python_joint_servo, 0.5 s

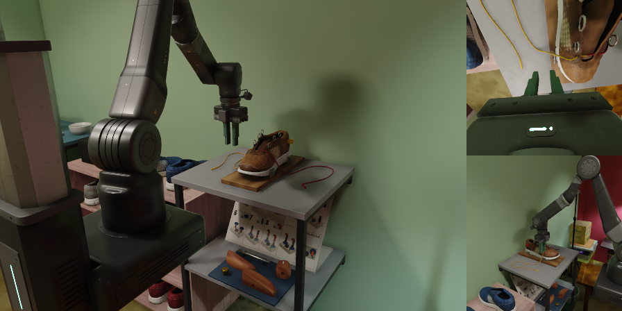R joints -14 37 91 0 52 18, 532 48 915, -1 -1 -100, -7 -100 1, 22. Torso joints 451. Base. Camera -422 -623 1253, 78 54 -32, 57 -82 -3
arm.servo_j([-0.242, 0.652, 1.596, -0.007, 0.901, 0.321])
arm.gripper.move(0.022)
torso.move(0.451)
base.move(0.000, 0.000, 0.000)

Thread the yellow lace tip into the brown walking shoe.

arm.servo_j([-0.364, 0.815, 1.540, 0.002, 0.791, 0.463])
